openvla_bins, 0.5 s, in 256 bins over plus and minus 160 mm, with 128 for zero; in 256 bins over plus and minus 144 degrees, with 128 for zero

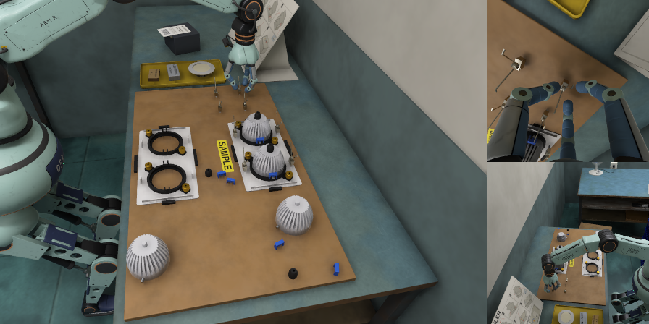R -3 -254 1125, -5 73 68, 98 -10 17, 30, tips 0 -23 147, 20 12 147, -20 12 147. Base. Camera 637, 4 -73 -69

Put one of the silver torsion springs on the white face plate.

127 136 136 128 128 128 53 128 128 128 128 128 128 128 128 128 128 128 128
